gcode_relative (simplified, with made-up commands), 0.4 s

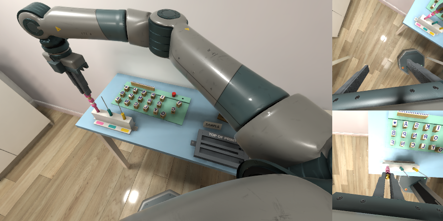R 627 148 215, 0 0 -100, -68 -74 0, 14. L 424 458 389, 0 0 -100, 0 -100 0, 128. Base. Camera 126 -22 627, 56 -21 -80, -35 -94 0

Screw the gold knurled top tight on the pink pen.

T1 G91 G1 X-0.5 Y-0.1 Z0.7 A0.0 B-0.1 C-45.5 S9.4
